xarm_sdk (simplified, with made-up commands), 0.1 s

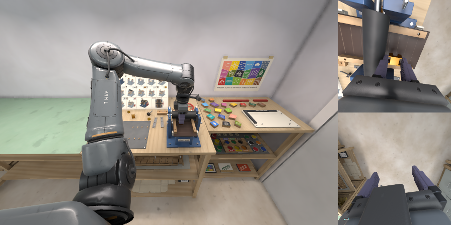R 420 -330 260, 0 0 -100, 0 -100 0, 94. L 304 598 167, 0 0 -100, -11 -99 0, 35. Base. Head 83 36. Camera 171 87 603, 10 80 -59, 99 -12 0
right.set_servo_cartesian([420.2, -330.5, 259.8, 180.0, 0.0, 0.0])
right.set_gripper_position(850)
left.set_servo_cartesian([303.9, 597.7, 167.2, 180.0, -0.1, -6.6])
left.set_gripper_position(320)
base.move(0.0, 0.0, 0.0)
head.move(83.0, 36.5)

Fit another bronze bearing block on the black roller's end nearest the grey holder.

right.set_servo_cartesian([420.2, -330.3, 259.8, 180.0, 0.0, 0.0])
left.set_servo_cartesian([303.7, 596.0, 170.9, 180.0, -0.1, -6.5])
left.set_gripper_position(2)
base.move(0.0, -0.2, 0.0)
head.move(82.9, 36.5)
